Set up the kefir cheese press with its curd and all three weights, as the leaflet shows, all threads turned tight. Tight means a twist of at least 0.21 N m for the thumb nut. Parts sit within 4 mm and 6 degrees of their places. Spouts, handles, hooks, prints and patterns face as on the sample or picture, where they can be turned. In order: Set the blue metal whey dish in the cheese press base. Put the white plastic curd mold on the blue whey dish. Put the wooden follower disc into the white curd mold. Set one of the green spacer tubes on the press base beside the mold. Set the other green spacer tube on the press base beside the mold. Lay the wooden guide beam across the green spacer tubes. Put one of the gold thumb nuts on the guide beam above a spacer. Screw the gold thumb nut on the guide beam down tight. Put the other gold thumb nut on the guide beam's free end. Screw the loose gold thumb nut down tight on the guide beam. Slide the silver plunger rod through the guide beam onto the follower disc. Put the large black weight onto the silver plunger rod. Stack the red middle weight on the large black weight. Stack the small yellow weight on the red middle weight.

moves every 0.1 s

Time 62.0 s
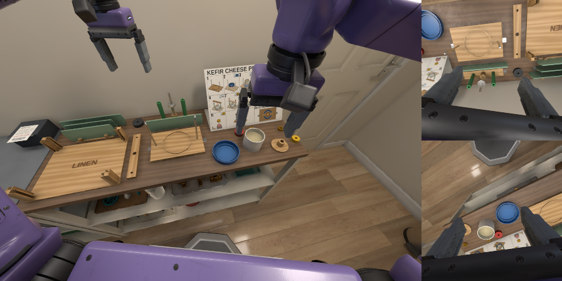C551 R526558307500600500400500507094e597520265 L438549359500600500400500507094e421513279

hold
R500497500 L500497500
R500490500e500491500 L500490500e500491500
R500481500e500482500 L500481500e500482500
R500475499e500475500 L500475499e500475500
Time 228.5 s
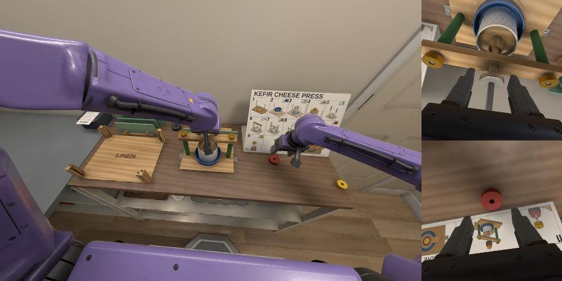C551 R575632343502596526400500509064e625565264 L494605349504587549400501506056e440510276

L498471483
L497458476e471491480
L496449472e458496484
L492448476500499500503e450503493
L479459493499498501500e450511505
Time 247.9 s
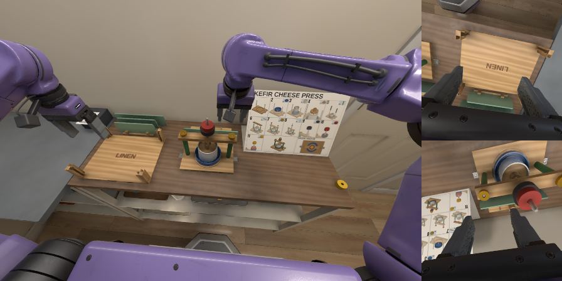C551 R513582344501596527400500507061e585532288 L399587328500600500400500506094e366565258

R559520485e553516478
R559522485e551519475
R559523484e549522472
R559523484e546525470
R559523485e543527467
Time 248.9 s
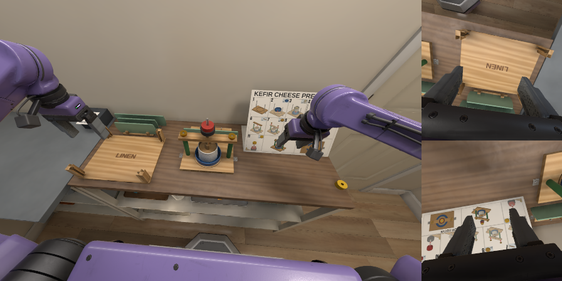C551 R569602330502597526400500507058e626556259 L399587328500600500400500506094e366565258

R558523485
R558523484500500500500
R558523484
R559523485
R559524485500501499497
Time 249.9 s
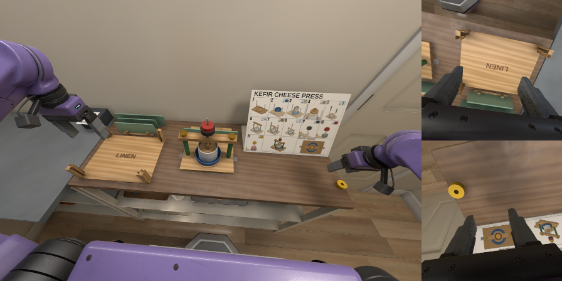C551 R621624318502596526400500507055e630585222 L399587328500600500400500506094e366565258

R552531487
R547536488
R536535491
R522530494
R510520497
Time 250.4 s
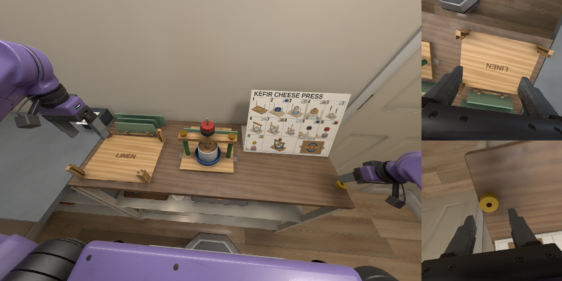C551 R638638314502597526400500507055e628590216 L399587328500600500400500506094e366565258

R503510499500500500500
hold
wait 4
R499500501
hold
hold
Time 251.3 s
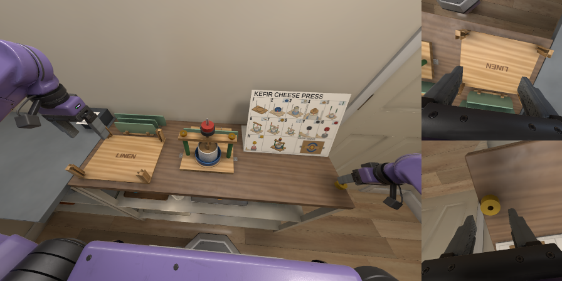C551 R638640314502597526400500507055e628590216 L399587328500600500400500506094e366565258

hold
R501505500
R501511501
R501520501
R500524501
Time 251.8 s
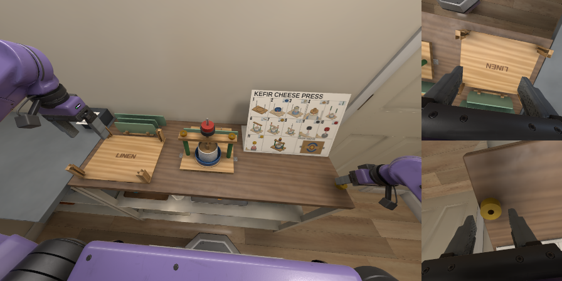C551 R639645314502597526400500507055e628590216 L399587328500600500400500506094e366565258

R500522500
R500516500
R500508500
R500503500
hold
hold
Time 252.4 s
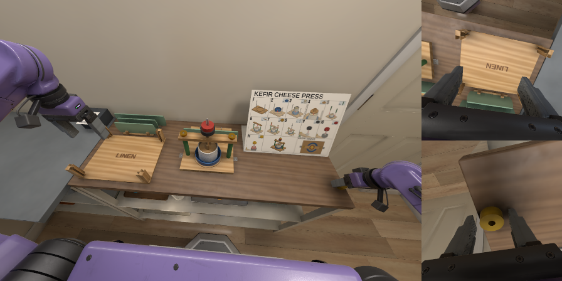C551 R639650314502597526400500507055e628590217 L399587328500600500400500506094e366565258

R500500500500500500473
hold
hold
hold
R500495500
R500487500
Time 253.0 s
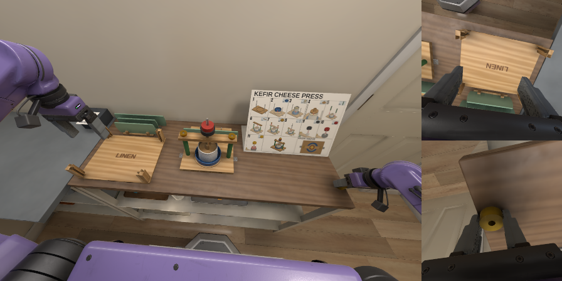C551 R639650314502597526400500507037e628590217 L399587328500600500400500506094e366565258

R494475502
R483462504
R469455507
R457456510
R449462513
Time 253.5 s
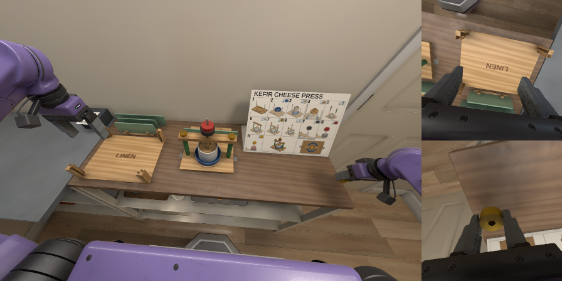C551 R629634316502596526400500507037e629588218 L399587328500600500400500506094e366565258

R445467514
R443470515
R442471515
R441473515
R440474515
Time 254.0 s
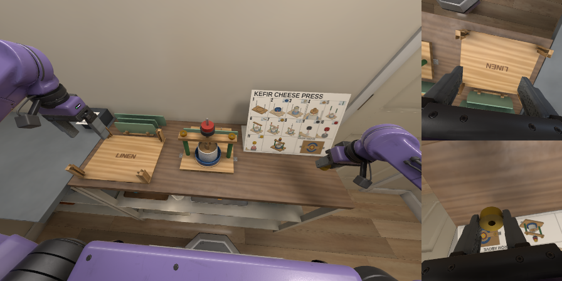C551 R604620323502597526400500507037e632578230 L399587328500600500400500506094e366565258

R440475514
R440475514
R441475515
R441474515
R441474515
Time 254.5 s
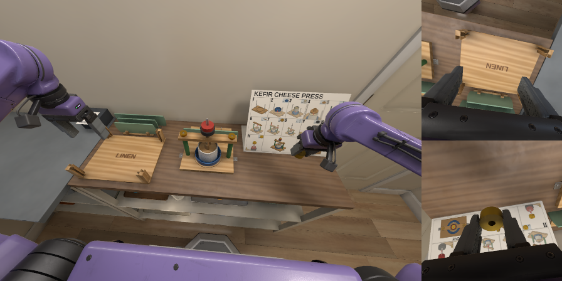C551 R577609329502597526400500507037e629563251 L399587328500600500400500506094e366565258

R440474515
R440475515e471463545
R440475515e466465543
R440474516e462467540
R441474516e458468537
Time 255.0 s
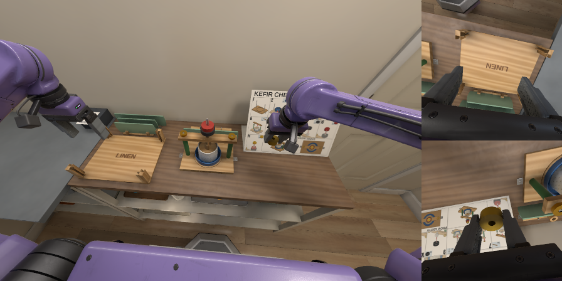C551 R550598335502597525400500507037e616546271 L399587328500600500400500506094e366565258

R441474516e455471534
R440474515e452474531
R440474515e450477528
R440474516e447480525
R440475516e445483522
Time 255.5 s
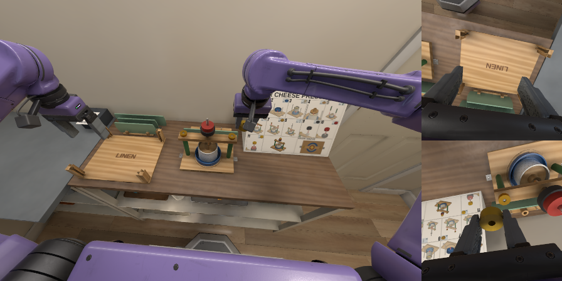C551 R526588341502597525400500507037e594534284 L399587328500600500400500506094e366565258

R440476516e443487519
R442478515e444491516
R447481514e447495513
R457487512e456498509
R470494509e469501507
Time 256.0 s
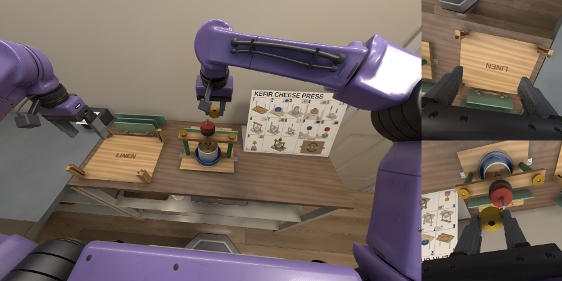C551 R498578348502597525400500507037e570530291 L399587328500600500400500506094e366565258

R483499506
R493502503
R498503501
hold
hold
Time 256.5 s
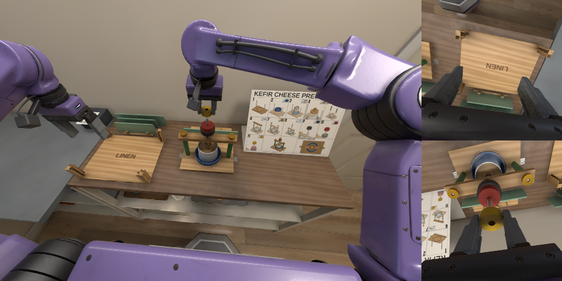C551 R493579349502597526400500507037e565531292 L399587328500600500400500506094e366565258

hold
R501504501
R502509501
R502513501
R501514500
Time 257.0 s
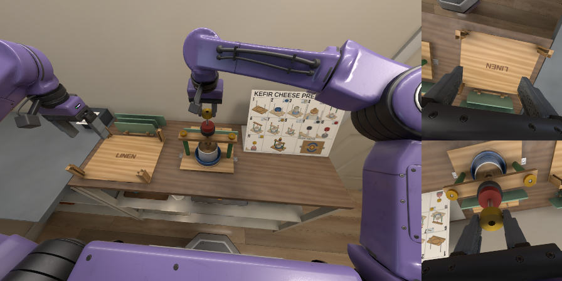C551 R494582349502597526400500507037e565531293 L399587328500600500400500506094e366565258

R500513500
R500513499
R500516499
R500519499e503509506
R501518500
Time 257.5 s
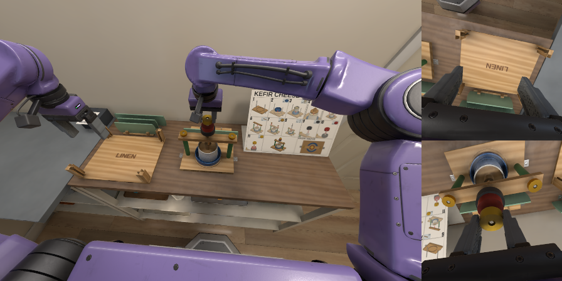C551 R494590349502597526400500507037e566533294 L399587328500600500400500506094e366565258

R500514500
R500507500
hold
hold
hold
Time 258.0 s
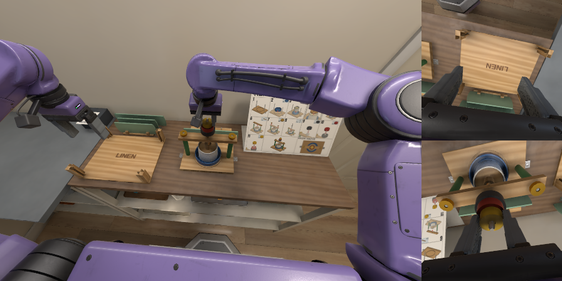C551 R494593349502597526400500507037e567535295 L399587328500600500400500506094e366565258

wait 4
R501500499
hold
hold
hold
R501500500500500500517
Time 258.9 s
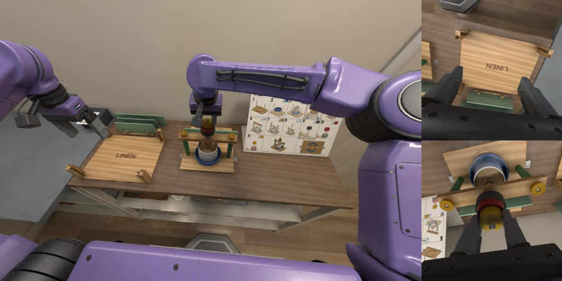C551 R494593349501597526400500507037e567535295 L399587328500600500400500506094e366565258

hold
hold
R500500500
R500499500
R500494500
R501486499500500500503
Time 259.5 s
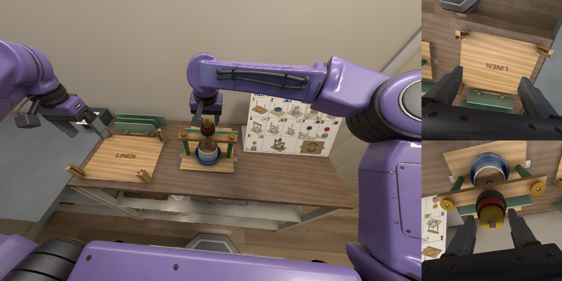C551 R494592349501597526400500507054e567535295 L399587328500600500400500506094e366565258

R505474496
R511466490500500500510e510486489
R523466481e523485484
R533472472500500500509e535486480
R541478467e542487475
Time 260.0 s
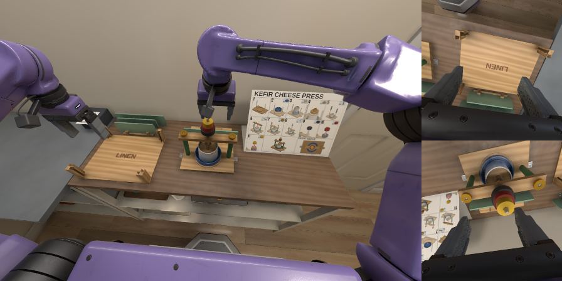C551 R503578342501596526400499507074e575529289 L399587328500600500400500506094e366565258

R543481465499500500509e544490473
R544484464e544493471
R543485464499500499508e543496469
R542486465e540499468
R539488467499500499503e536502469
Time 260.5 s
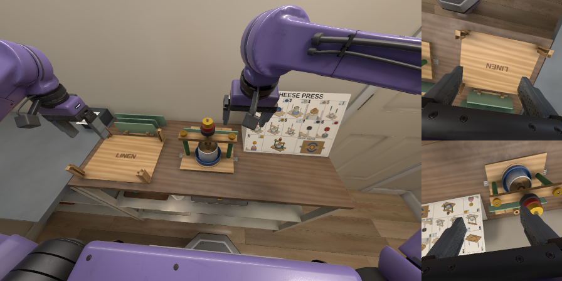C551 R522571327501596527400500507094e594526276 L399587328500600500400500506094e366565258

R531491474499500500500e528503475
R521494482e519502483
R511497491
hold
hold
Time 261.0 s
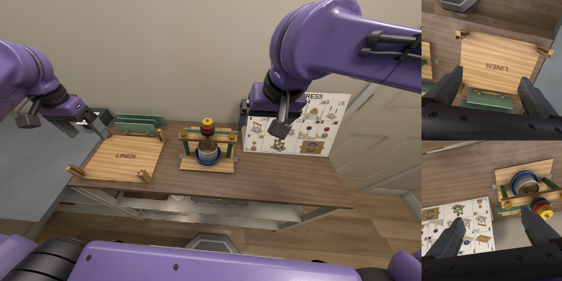C551 R529569321501597526400499506094e603527269 L399587328500600500400500506094e366565258

hold
hold
hold
hold
hold
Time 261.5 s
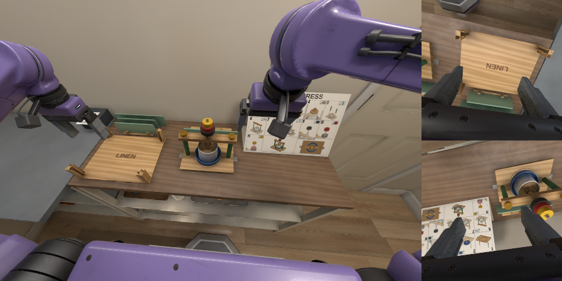C551 R529569321501597526400500507094e603527269 L399587328500600500400500506094e366565258

hold
hold
hold
hold
hold
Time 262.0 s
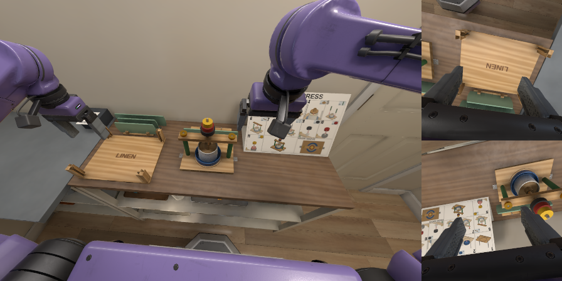C551 R529569321501597526400500507094e603527269 L399587328500600500400500506094e366565258

done
